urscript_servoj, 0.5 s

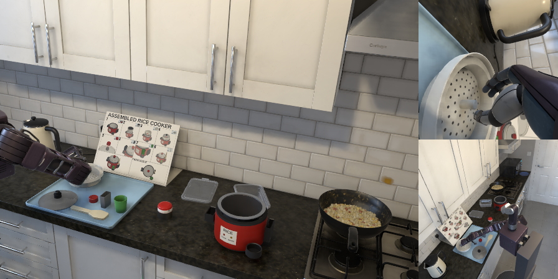R joints 50 -1 -77 63 23 -37 -9, 558 171 59, 52 -8 -85, 25 96 7, 32, tips 13 17 105, 20 62 105, 5 62 105, -8 34 56, -18 33 50. Torso joints 855. Base. Camera -503 -1274 991, 76 52 -40, 58 -81 5
servoj([0.8783, -0.0207, -1.3493, 1.0923, 0.4032, -0.6384, -0.1511])
rq_move(153)
set_thumb([0.013, 0.017, 0.105])
set_index([0.020, 0.062, 0.105])
set_middle([0.005, 0.062, 0.105])
set_ring([-0.008, 0.034, 0.056])
set_little([-0.018, 0.033, 0.050])
set_torso([0.855])
set_base([0.000, 0.000, 0.0000])

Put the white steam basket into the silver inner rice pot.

servoj([0.9129, -0.0608, -1.4845, 0.9332, 0.4240, -0.4927, -0.0632])
rq_move(184)
set_thumb([0.013, 0.024, 0.104])
set_index([0.020, 0.058, 0.105])
set_middle([0.005, 0.058, 0.105])
set_ring([-0.009, 0.034, 0.056])
set_base([0.000, 0.000, -0.0001])
